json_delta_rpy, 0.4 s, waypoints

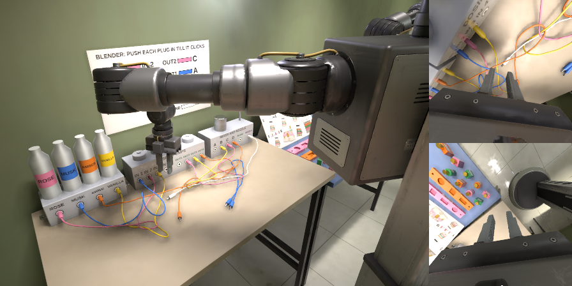R 374 -169 248, 0 0 -100, -100 -2 0, 26. L 372 556 114, -8 5 -100, -49 -87 -1, 26. Camera -393 519 590, 88 -16 -45, -19 -98 -2

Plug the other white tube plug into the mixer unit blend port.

{"right": {"position": {"x": 0.3, "y": 0.1, "z": 0.4}}, "left": {"position": {"x": -18.9, "y": -31.9, "z": -42.8}, "rotation": {"roll": 3.9, "pitch": 7.3, "yaw": -24.8}}}
